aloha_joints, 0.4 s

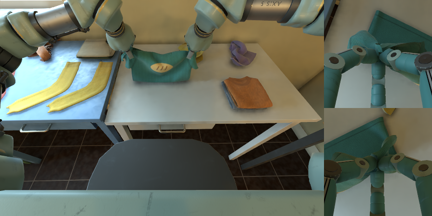R joints 110 31 -101 105 -135 90 16, 608 -125 981, 58 0 -82, -67 -57 -47, 2, tips 0 -10 143, 8 4 142, -7 3 142. L joints 96 33 -81 105 -150 108 2, 608 140 982, 58 0 -82, 67 -57 48, 1, tips 0 10 143, 7 -4 142, -7 -3 142. Torso joints 260. Base. Head 0 54. Camera 99 0 1285, 58 0 -82, 0 -100 0
[1.680, 0.582, -1.421, 1.839, -2.614, 1.878, 0.026, 0.01, 0.000, 0.010, 0.143, 0.007, -0.004, 0.142, -0.007, -0.003, 0.142, 1.921, 0.540, -1.769, 1.830, -2.354, 1.565, 0.281, 0.01, 0.000, -0.010, 0.143, 0.008, 0.004, 0.142, -0.007, 0.003, 0.142, 0.260, 0.000, 0.000, 0.000, 0.000, 0.948]

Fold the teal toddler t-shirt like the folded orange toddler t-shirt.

[1.625, 0.630, -1.453, 2.009, -2.680, 1.895, 0.142, 0.20, 0.000, -0.015, 0.125, -0.023, 0.013, 0.114, 0.023, 0.013, 0.114, 1.879, 0.577, -1.798, 1.998, -2.454, 1.589, 0.417, 0.19, 0.000, 0.015, 0.126, -0.020, -0.012, 0.116, 0.023, -0.013, 0.114, 0.260, 0.000, 0.000, 0.000, 0.001, 0.948]
